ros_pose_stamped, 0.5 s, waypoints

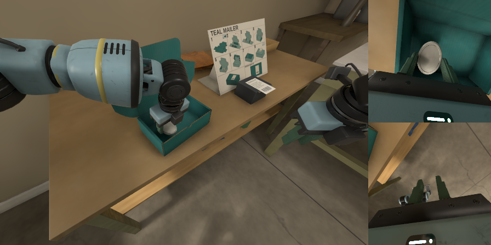R 420 -274 161, 21 0 -98, 0 -100 0, 30. L 544 59 68, 19 16 -97, 66 -75 0, 55. Base. Head 0 48. Camera 226 0 437, 67 0 -74, 0 -100 0
right_pose: {position: {x: 0.4195, y: -0.2742, z: 0.1613}, orientation: {x: -0.995, y: 0.001, z: -0.104, w: 0.000}}
right_gripper: {position: 0.0301}
left_pose: {position: {x: 0.5444, y: 0.0585, z: 0.0684}, orientation: {x: -0.927, y: -0.352, z: -0.117, w: 0.043}}
left_gripper: {position: 0.0550}
base: {forward: 0.0000, left: 0.0000, turn_left: 0.000}
head: {pan: 0.001, tilt: 0.836}

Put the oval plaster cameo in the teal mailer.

right_pose: {position: {x: 0.4196, y: -0.2741, z: 0.1614}, orientation: {x: -0.995, y: 0.001, z: -0.104, w: 0.000}}
left_pose: {position: {x: 0.5449, y: 0.0586, z: 0.0228}, orientation: {x: -0.927, y: -0.352, z: -0.118, w: 0.042}}
left_gripper: {position: 0.0531}
base: {forward: 0.0000, left: -0.0002, turn_left: 0.000}
